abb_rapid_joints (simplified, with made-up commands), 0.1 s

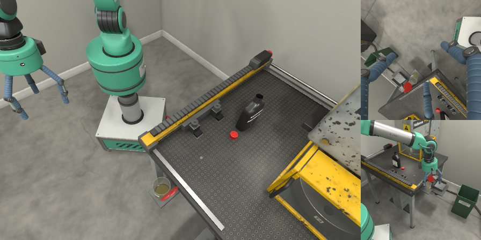R joints 89 0 21 89 -4 62 -132, 17 -674 376, -6 -13 -99, -70 71 -5, 119. Torso joints 161. Camera 466 -1053 878, -2 58 -82, 100 7 3
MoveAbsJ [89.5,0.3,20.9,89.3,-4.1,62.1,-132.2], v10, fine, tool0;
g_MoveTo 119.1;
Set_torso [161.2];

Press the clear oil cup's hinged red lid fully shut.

MoveAbsJ [86.0,2.7,21.4,87.6,-2.2,60.3,-131.4], v300, fine, tool0;
g_MoveTo 86.2;
